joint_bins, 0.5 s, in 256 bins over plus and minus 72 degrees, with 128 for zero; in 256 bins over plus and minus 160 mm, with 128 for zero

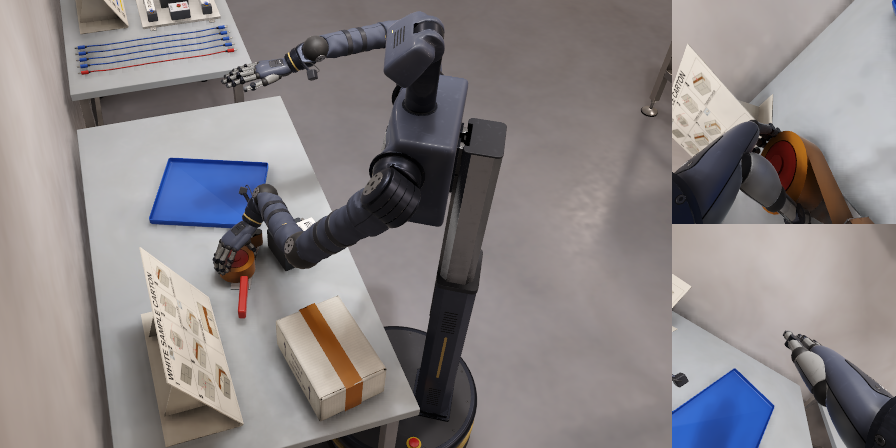R joints 45 78 -47 122 58 -35 28, 539 -273 387, 37 17 -91, 83 38 41, 30, tips 56 104 74, 26 144 97, 4 153 102, -18 145 98, -39 123 85. L joints 38 -2 -69 58 -5 -97 102, 524 54 38, -6 19 -98, -68 -73 -10, 96, tips 16 16 121, 21 -101 124, 3 -101 126, -12 -97 122, -27 -93 108. Torso joints 838. Base. Camera -59 1381 1648, 15 -69 -71, -97 -23 2

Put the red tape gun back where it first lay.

128 128 128 128 128 128 128 78 128 128 128 128 128 128 128 128 128 128 128 128 128 128 128 129 128 128 128 129 129 126 233 126 130 127 128 128 128 128 130 128 128 130 128 128 128 128 128 128 128 128
